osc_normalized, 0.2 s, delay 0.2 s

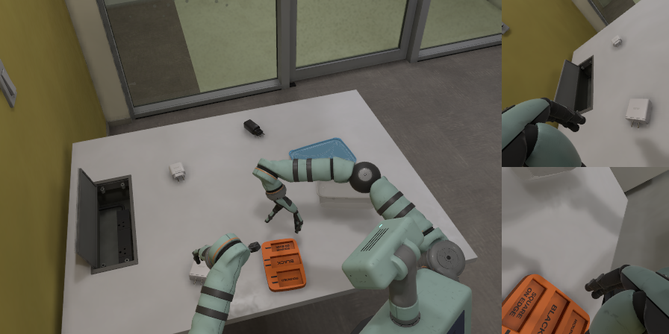R 568 -96 139, 2 40 -92, -80 -54 -25, 81, tips 13 -10 103, 18 89 104, 3 90 105. L 511 231 301, 0 0 -100, -100 0 0, 81, tips 13 10 103, 18 -89 104, 3 -90 105. Base. Camera -70 602 1316, 53 -48 -69, -71 -70 -5

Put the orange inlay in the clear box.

[-0.022, 0.030, -0.065, -0.021, 0.048, -0.235, -1.00, 0.000, 0.000, 0.000, 0.000, 0.000, 0.000, 0.000, 0.000, 0.000, 0.000, 0.000, 0.000, 0.000, 0.000, 0.000, -1.00, 0.000, 0.000, 0.000, 0.000, 0.000, 0.000, 0.000, 0.000, 0.000, 0.000, 0.000, 0.000]
